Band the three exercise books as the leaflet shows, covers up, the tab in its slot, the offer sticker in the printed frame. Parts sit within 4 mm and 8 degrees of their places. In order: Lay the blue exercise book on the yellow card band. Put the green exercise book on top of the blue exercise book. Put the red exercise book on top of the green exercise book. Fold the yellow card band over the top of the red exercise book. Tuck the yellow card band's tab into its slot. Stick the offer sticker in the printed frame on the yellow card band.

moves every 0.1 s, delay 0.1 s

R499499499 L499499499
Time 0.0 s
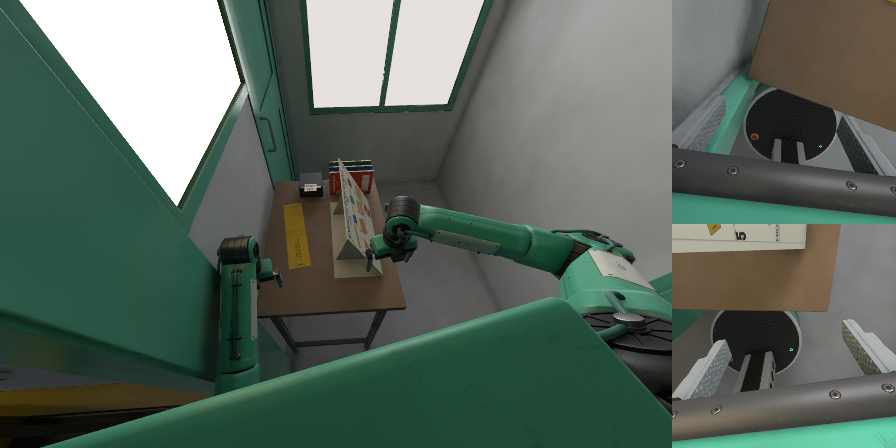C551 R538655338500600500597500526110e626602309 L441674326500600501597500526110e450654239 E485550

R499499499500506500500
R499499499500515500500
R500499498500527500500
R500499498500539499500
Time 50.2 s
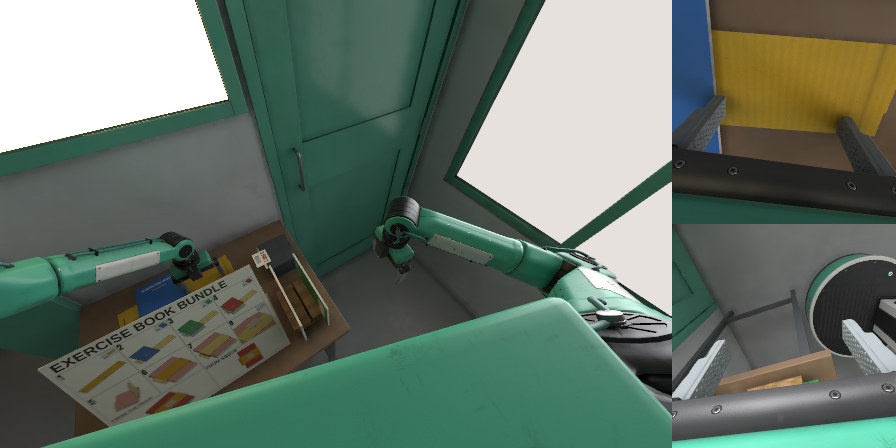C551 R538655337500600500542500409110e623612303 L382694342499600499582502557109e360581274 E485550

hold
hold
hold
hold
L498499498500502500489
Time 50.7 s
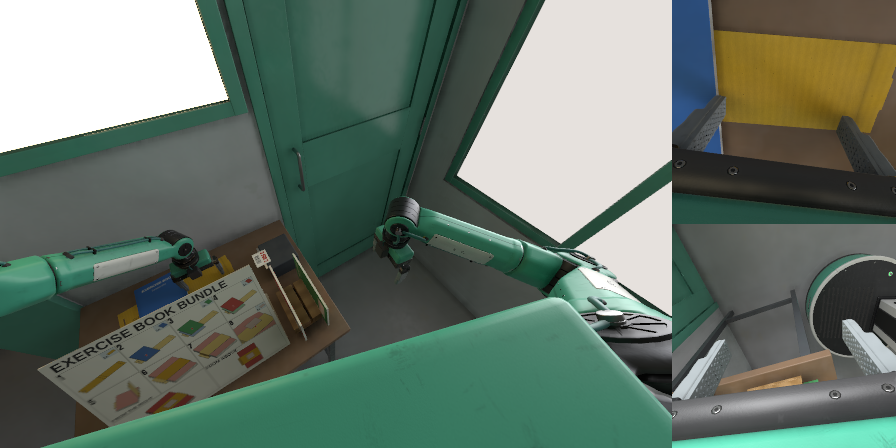C551 R538655337500600500542500409110e623612303 L382693342498600499582502557109e360580274 E485550

L495499496500503500466
L492499494500504500500
L490500493500506500469
L489500493500507500500
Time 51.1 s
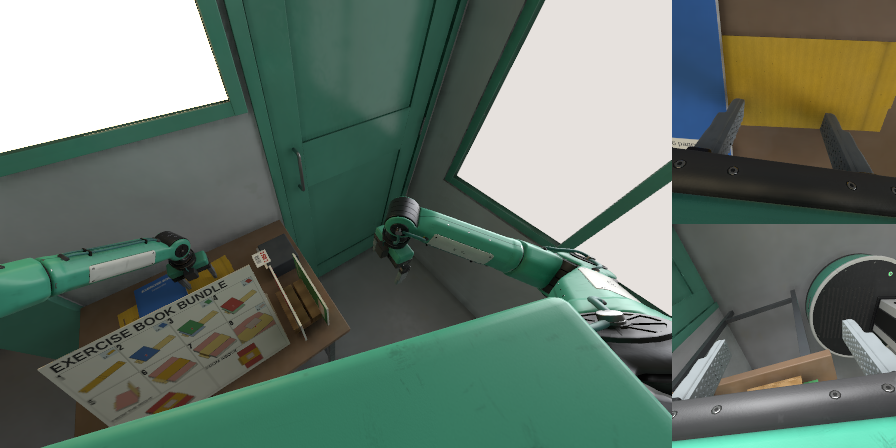C551 R538655337500600500542500409110e623612303 L379693341498600499585502553065e359580272 E485550

L489500493500506500485
L491500494500505500500
L494502496500504500500
L497504498
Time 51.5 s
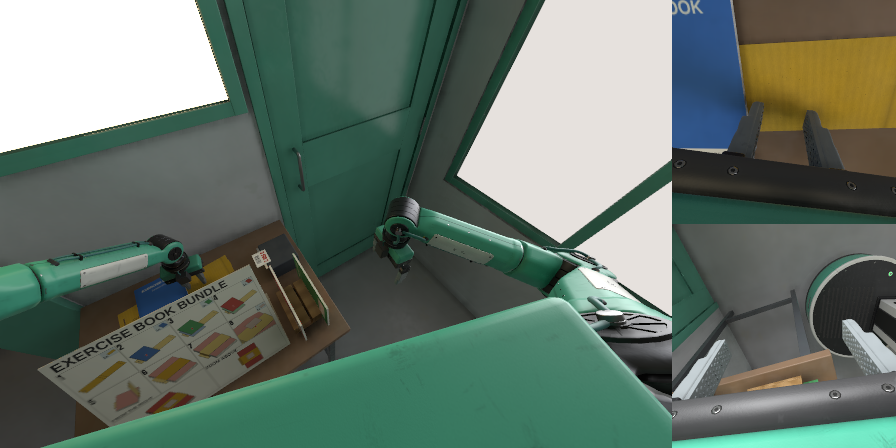C551 R538655337500600500542500409110e623612303 L375694338498600499589502545040e357580270 E485550

L499506499e504502505
L500505499
L501503499
L501502499
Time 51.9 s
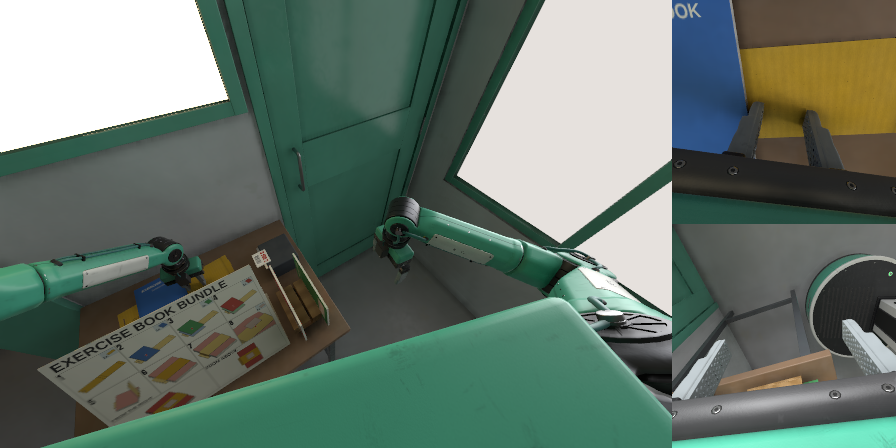C551 R538655337500600500542500409110e623612303 L375696338498600499590502544039e357581270 E485550

L500503498500500500507
L499503498
L498503497500500500516
L497503496
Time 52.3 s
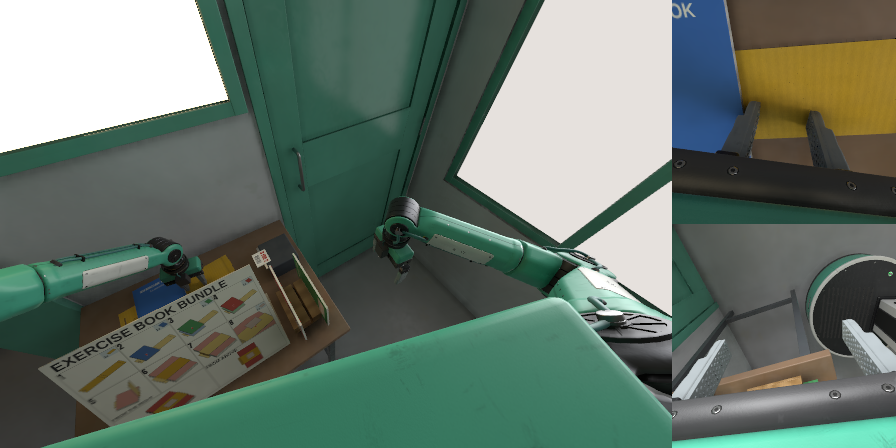C551 R538655337500600500542500409110e623613304 L374696339498600499589502545055e357581271 E485550

L495503495500500500511
L494502495
L494502495499500501509
L493502494
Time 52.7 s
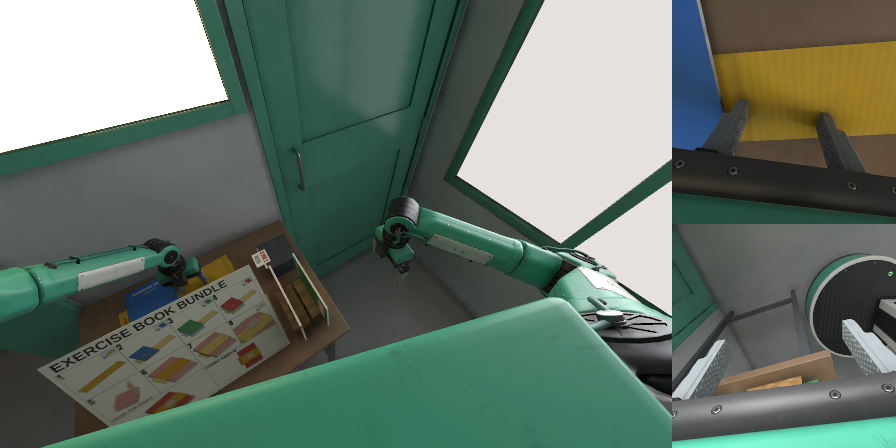C551 R538655337500600500542500409110e623612303 L372696338499600500590501545076e356581269 E485550

L493502494499500501505
L494502495
L496503496
hold
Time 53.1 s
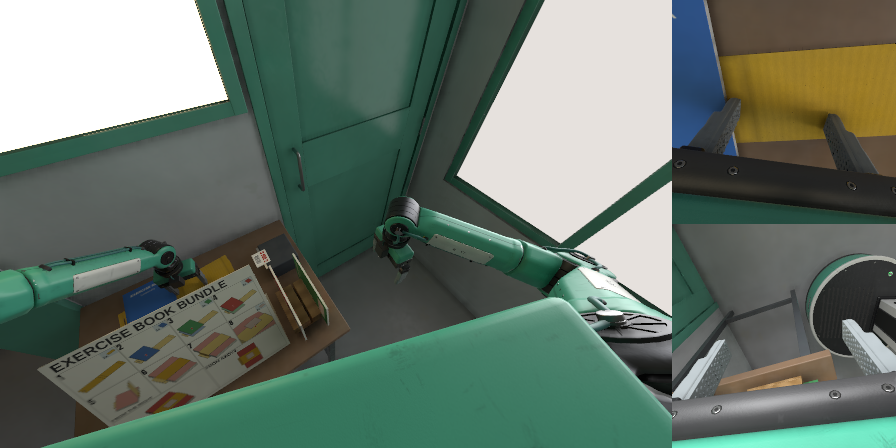C551 R538655337500600500542500409110e623612303 L371696337499600500590501544082e355581268 E485550

L499502498
L504502501
L510502504
L516503508
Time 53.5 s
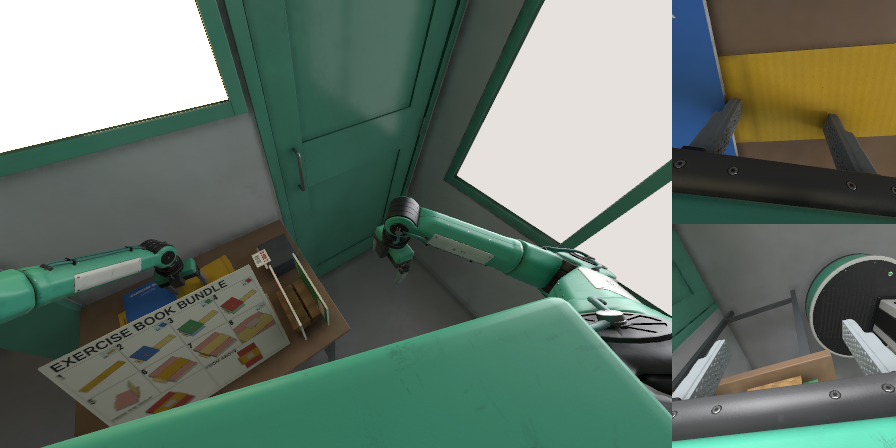C551 R538655337500600500542500409110e623612303 L371696337499600500590501545081e356581268 E485550

L519503510
L520503511
L519503510e513504517
L515503508
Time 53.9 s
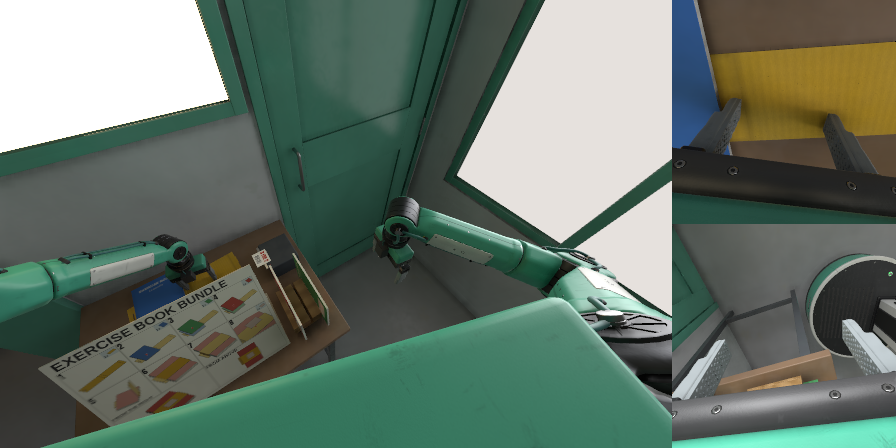C551 R538655337500600500542500409110e623613303 L378696342499600500590501544081e359582272 E485550

L513503506
L508500503
L504496501
L501491499
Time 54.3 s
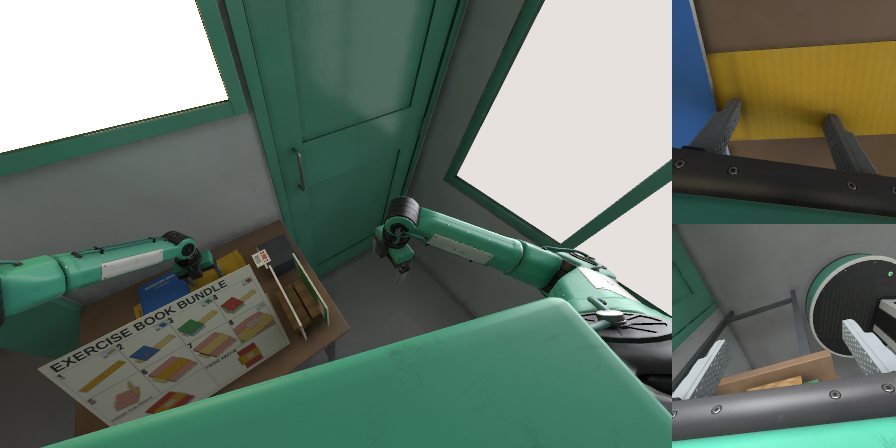C551 R538655337500600500542500409110e623612303 L383696344499600499590501544082e361582275 E485550

L500488499
L499491499
hold
hold
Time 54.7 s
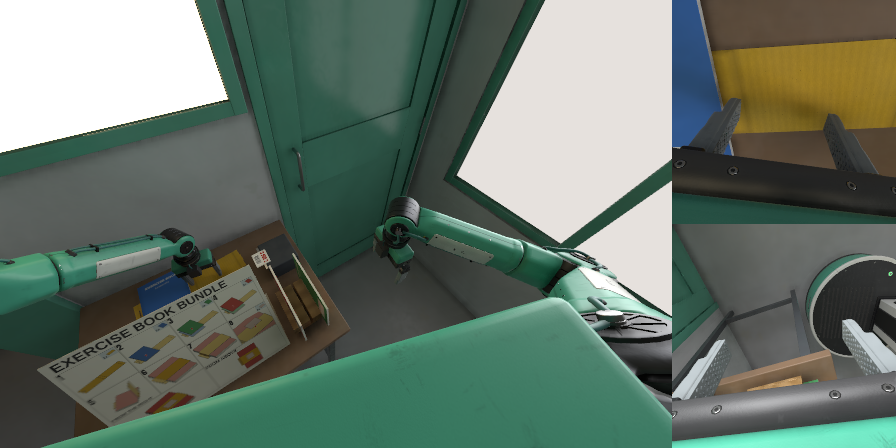C551 R538655337500600500542500409110e623612303 L383692344499600499590502544082e360580275 E485550

hold
hold
hold
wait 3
L495500501500498500495
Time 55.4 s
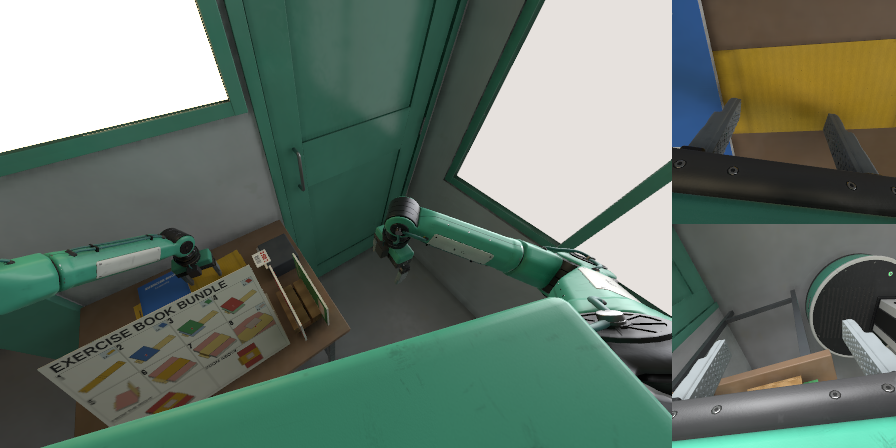C551 R538655337500600500542500409110e623612303 L383693344498600499590502544082e361580275 E485550

L490500504500495500484
L484501507500491500500
L480502509500488500494
L481503508501489500500
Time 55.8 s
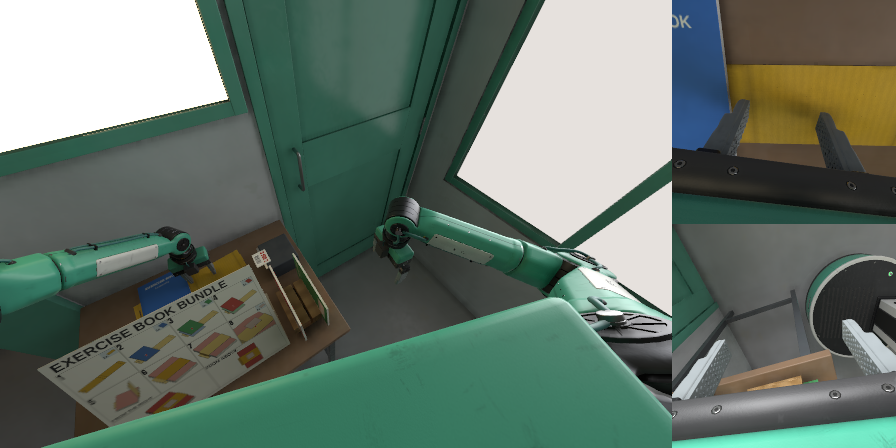C551 R538655337500600500542500409110e623612303 L377693346499600499585502553060e361581275 E485550

L487503506501492500500
L493504502
L498504500
L500503499
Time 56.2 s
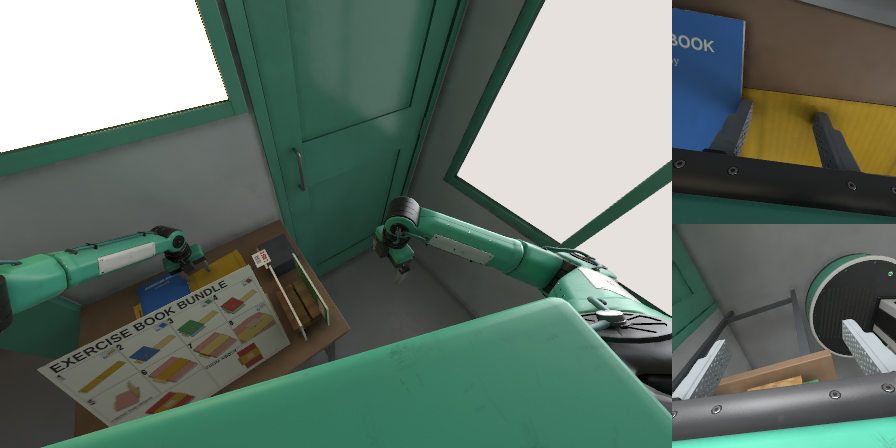C551 R538655337500600500542500409110e623612303 L373695349499600499580501560060e362584275 E485550

L500502499e504501506
L500502499
L500502499499500501503
L499502499
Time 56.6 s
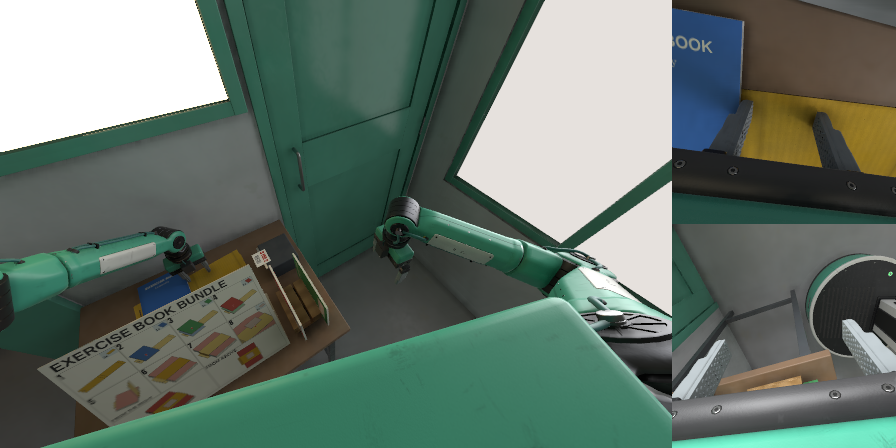C551 R538655337500600500542500409110e623612303 L372695349499600499580501560060e362584277 E485550

L499502498500500500505
hold
L499502497
hold
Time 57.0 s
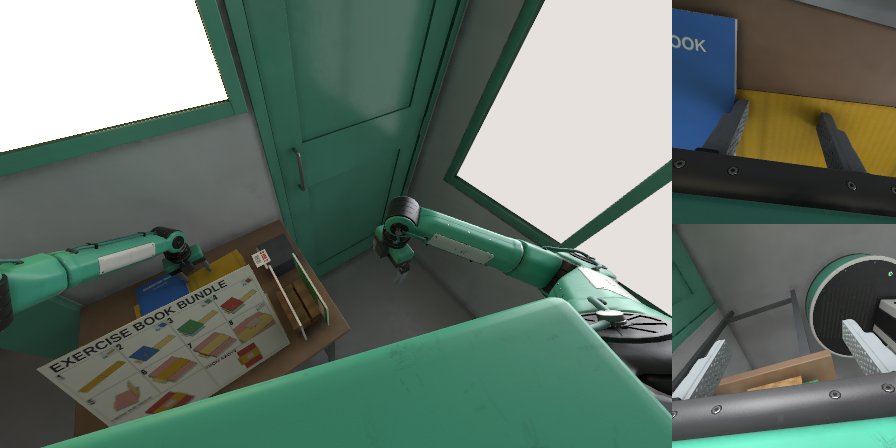C551 R538655337500600500542500409110e623612303 L372695349499600500580501560068e362584276 E485550

L499501497
L499499498
L499495498
L500491499
L501489499
L501492499
